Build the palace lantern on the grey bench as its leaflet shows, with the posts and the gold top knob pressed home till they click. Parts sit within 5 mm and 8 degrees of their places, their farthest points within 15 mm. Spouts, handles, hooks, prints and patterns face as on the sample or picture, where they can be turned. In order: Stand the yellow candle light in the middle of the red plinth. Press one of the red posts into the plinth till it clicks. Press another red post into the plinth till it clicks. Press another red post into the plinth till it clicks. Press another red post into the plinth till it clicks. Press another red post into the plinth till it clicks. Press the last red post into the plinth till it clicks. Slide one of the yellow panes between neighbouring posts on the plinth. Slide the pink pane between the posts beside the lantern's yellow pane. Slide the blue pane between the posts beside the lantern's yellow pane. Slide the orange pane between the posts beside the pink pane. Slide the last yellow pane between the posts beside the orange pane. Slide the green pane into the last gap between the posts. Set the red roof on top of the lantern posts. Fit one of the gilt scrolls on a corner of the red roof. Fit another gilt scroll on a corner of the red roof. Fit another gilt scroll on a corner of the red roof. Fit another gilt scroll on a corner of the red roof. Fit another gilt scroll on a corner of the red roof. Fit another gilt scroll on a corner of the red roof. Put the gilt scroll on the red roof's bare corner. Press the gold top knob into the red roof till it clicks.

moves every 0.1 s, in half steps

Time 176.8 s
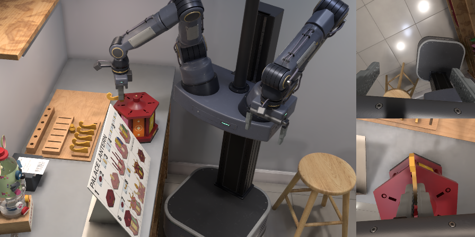C538 R455781630500600500480499598005e515674623 L582751545500600500418500557110e630662599

R504514500
R502508502
hold
hold
hold
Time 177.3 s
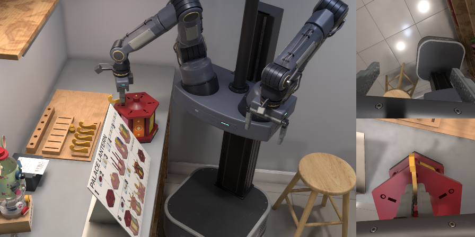C538 R455784629500600500480500598005e514674623 L582751545500600500418500557110e630662599

R500504500
R500508500
R500508502
hold
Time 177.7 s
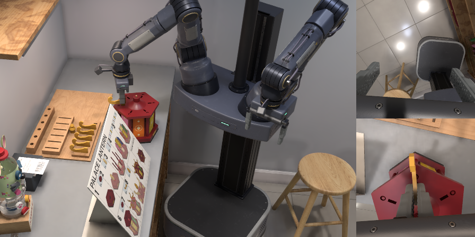C538 R455785629500600500480500598005e513674622 L582751545500600500418500557110e630662599

R500502504
R500500506
hold
R500502504
